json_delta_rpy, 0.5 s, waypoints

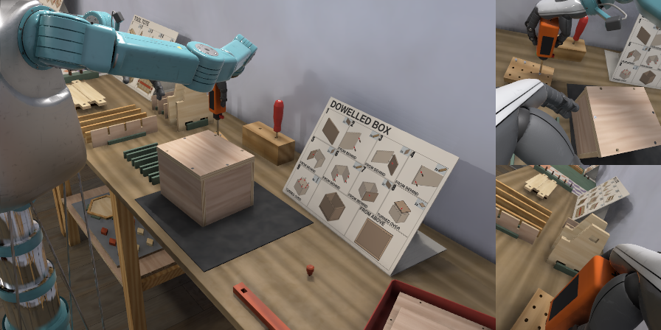R 606 -259 184, -6 14 -99, 71 71 5, 34, tips 0 22 122, 21 68 124, 6 73 127. L 372 -163 287, -62 -58 -52, -78 37 51, 96, tips 16 13 123, 21 -104 125, 4 -106 126. Base. Camera -672 -934 739, 80 35 -48, 41 -91 1

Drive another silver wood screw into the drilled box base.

{"right": {"position": {"x": -0.5, "y": -1.1, "z": -4.1}, "rotation": {"roll": -0.1, "pitch": 0.1, "yaw": 0.0}, "grip": 0.19, "thumb": {"thumb_x": 10.9, "thumb_y": 34.2, "thumb_z": -10.2}, "index": {"index_x": -0.4, "index_y": -16.0, "index_z": -5.9}, "middle": {"middle_x": -0.6, "middle_y": -20.0, "middle_z": -7.1}}, "left": {"position": {"x": 0.0, "y": -0.1, "z": 0.0}, "thumb": {"thumb_x": -0.1, "thumb_y": 0.1, "thumb_z": 0.0}, "index": {"index_x": 0.0, "index_y": -1.9, "index_z": -0.1}, "middle": {"middle_x": 0.1, "middle_y": -0.2, "middle_z": 0.0}}, "base": {"forward": 0.1, "left": 0.2, "turn_left": 0.0}}
